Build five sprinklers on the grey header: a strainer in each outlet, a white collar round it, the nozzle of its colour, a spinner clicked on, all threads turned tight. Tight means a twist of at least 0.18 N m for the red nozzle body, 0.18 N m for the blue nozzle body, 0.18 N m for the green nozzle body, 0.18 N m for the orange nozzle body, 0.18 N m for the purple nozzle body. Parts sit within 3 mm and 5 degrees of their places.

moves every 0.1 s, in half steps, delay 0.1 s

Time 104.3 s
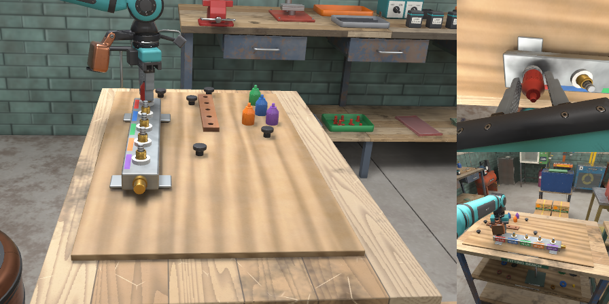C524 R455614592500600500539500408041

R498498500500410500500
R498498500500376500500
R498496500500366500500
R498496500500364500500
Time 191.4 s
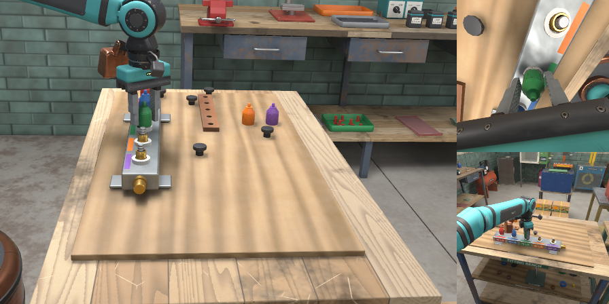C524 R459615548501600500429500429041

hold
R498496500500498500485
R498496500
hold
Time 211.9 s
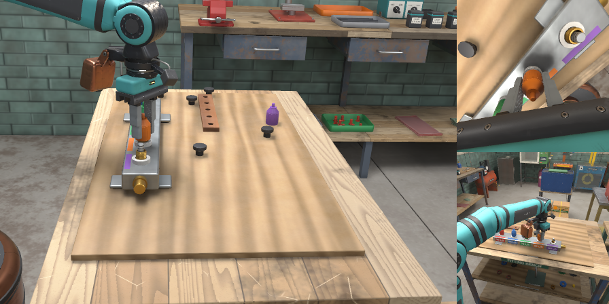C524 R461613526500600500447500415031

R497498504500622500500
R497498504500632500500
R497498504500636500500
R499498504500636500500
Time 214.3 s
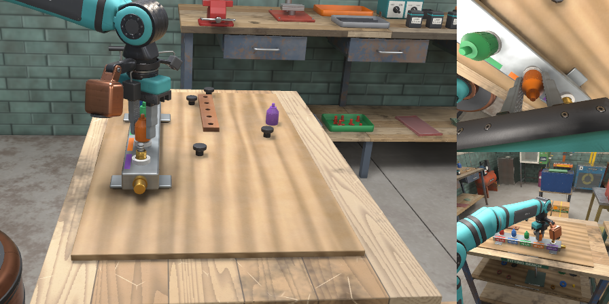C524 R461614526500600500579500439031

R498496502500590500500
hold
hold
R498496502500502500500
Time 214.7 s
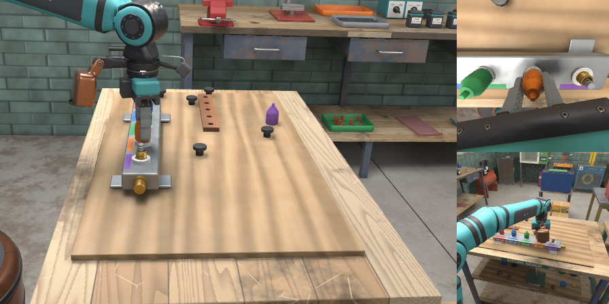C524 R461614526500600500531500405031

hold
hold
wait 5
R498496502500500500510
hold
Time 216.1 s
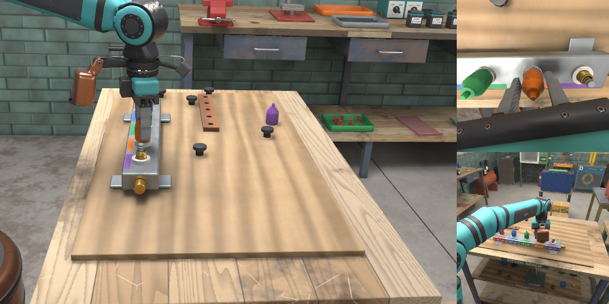C524 R461613526500600500537500407041

R498498502500370500500
R498496502500366498500
R498496502500364498500
R498496502500364498500
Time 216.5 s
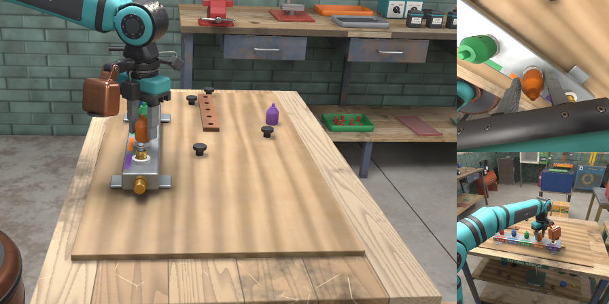C524 R461613526500600501592501460041

R498498502498364500500
R498498502498364500500
R498498502500364498500
R498498500500364498500
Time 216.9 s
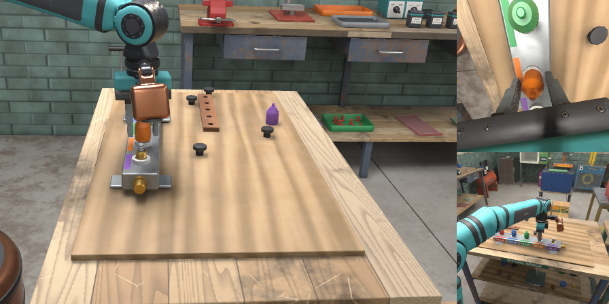C524 R461613526499600500595501532041

R498498500500364498500
R498496502500364500500
R498496502500364500500
R498496502500366500500
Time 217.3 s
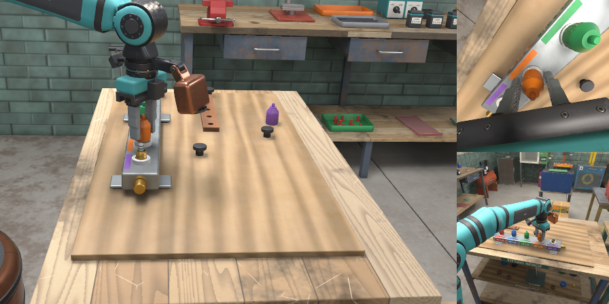C524 R461613526500600500530500595041

R498498502500366500500
R498498502500364500500
R500498502502364500500
R498498500502364500500
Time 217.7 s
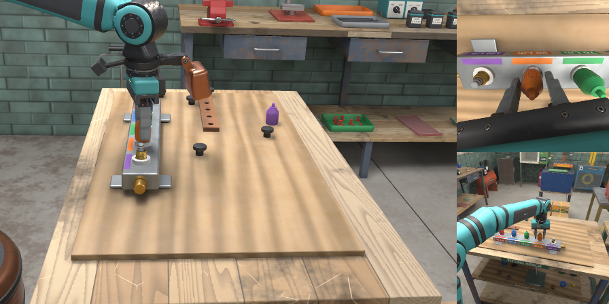C524 R461613526500600499459500591041

R498498500502364500500
R498498502500364500500
R498496502500364500500
R500496502500364500500
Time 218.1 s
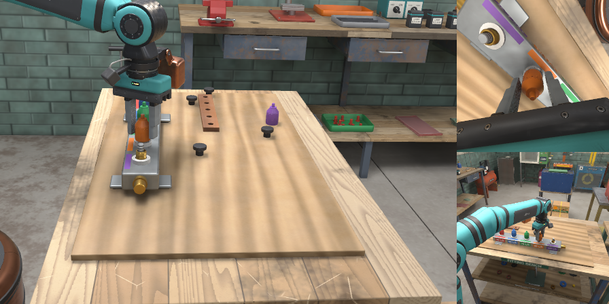C524 R461613526500600500402500521041

R500498502500364500500
R500498502500364500500
R498498502500364500500
R498496500500390500500
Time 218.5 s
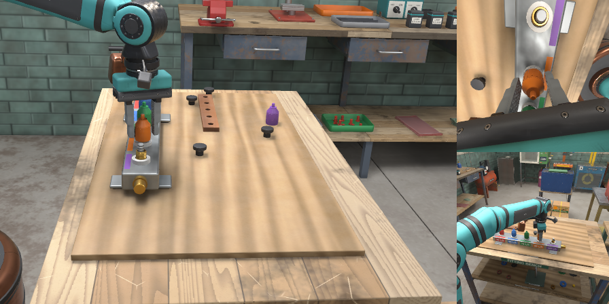C524 R461613526500600500414500450041

R498498500500434500500
R498498502
hold
R498496502500500500484
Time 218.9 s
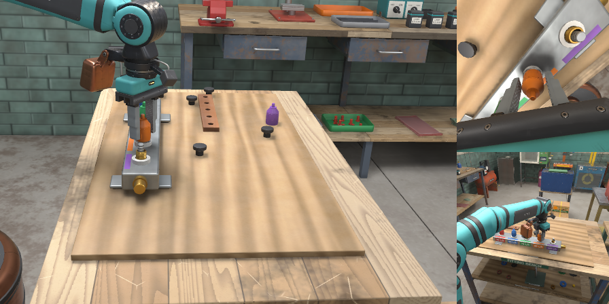C524 R461614526500600501448501414041

hold
hold
hold
R498498502498526500500
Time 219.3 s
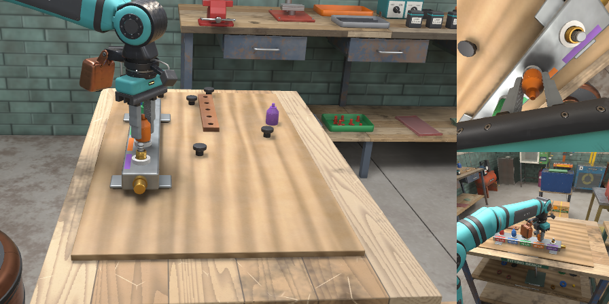C524 R461613526500600501448501414031

R498498502498568500500
R498498502500608500500
R498498502500628500500
R498498502500632500500
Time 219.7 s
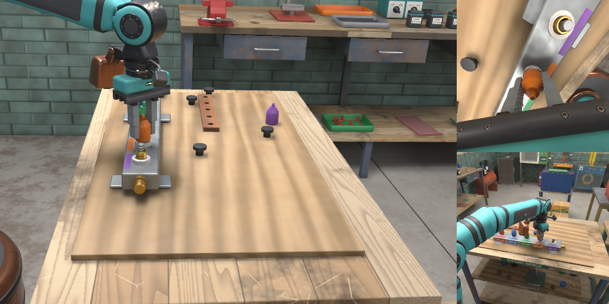C524 R461613526500600500423500436031

R498498502500634500500
R498498502500634500500
R498498502500634500500
R498498502500634500500
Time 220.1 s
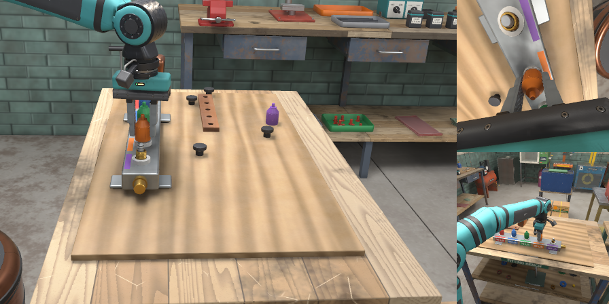C524 R461613526500600500401500513031

R498498502500634500500
R498498502500634500500
R498498502500634500500
R498498502500634500500
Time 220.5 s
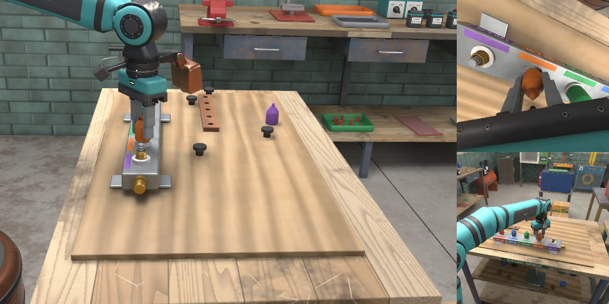C524 R461614526500600500442500581031

R498498502500632500500
R498498502500632500500
R498498502500634500500
R498498502500634500500
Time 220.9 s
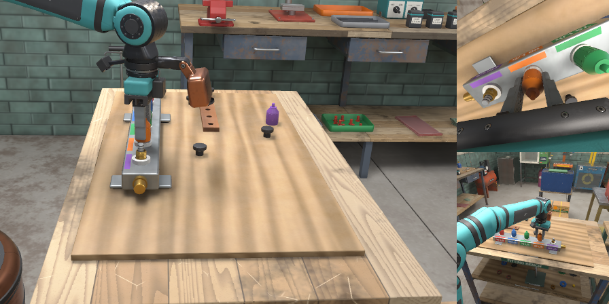C524 R461614526500600500520500598031

R498498502500634500500
R498498502500634500500
R498498502500634500500
R497498504500634500500
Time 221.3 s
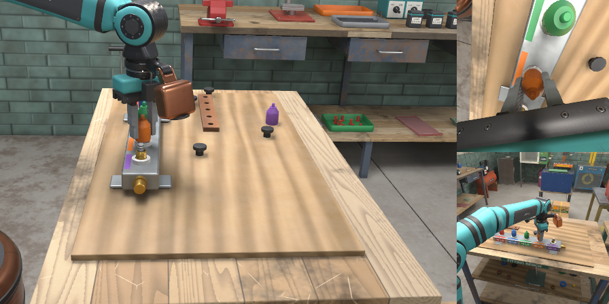C524 R461614526500600500590500543031

R497498504500634500500
R497498504500634500500
R498498502500634500500
R498498502500634500500
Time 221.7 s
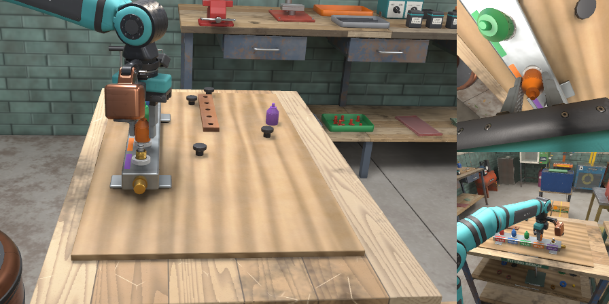C524 R461614526500600500593500463031

R498498502500634500500
R500498502500632500500
R500498502500632500500
R500498502500608500500
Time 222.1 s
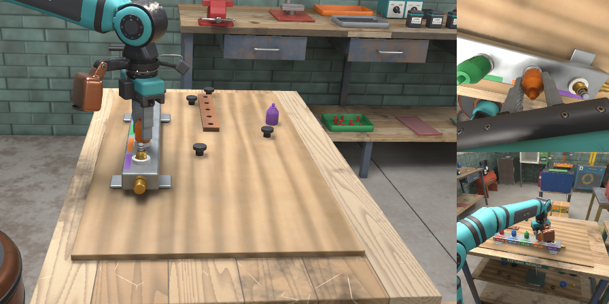C524 R461614526500600500545500411031

R500498502500566500500
hold
hold
hold
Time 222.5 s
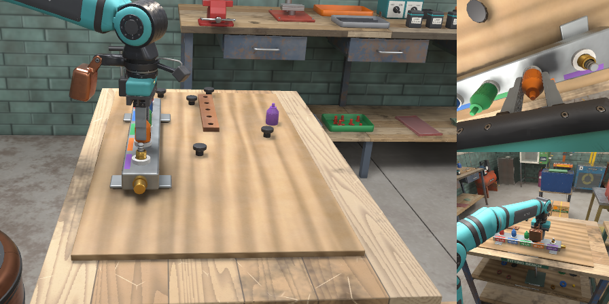C524 R461614526500600500498500400031

hold
R500498502500500500510
hold
hold
R498496502
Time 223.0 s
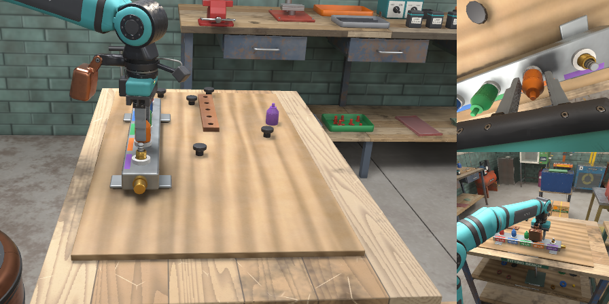C524 R461614526500600500497500400041

R496496501500476500500
R498496502500434500500
R498498502500396500500
R498498502500378500500
